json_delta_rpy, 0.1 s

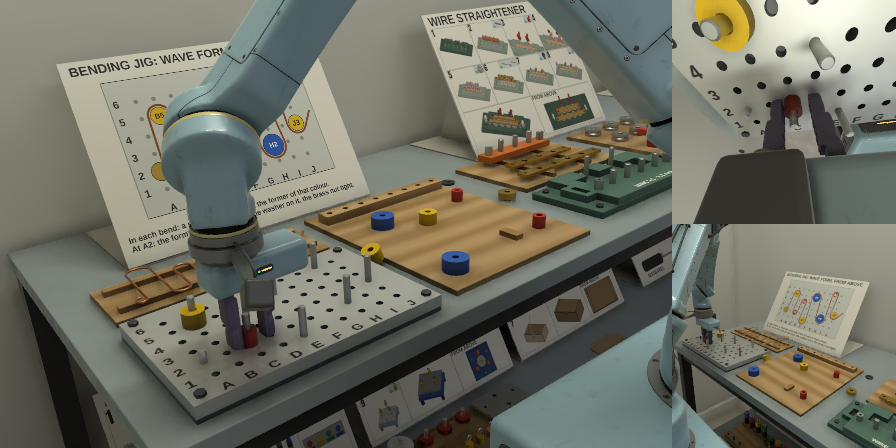R 373 361 35, 0 -1 -100, 3 -100 1, 25. Camera -156 589 368, 78 -51 -37, -57 -82 -6

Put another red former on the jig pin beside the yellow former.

{"arm": {"position": {"x": 0.1, "y": 0.5, "z": 4.9}, "grip": 0.45}}
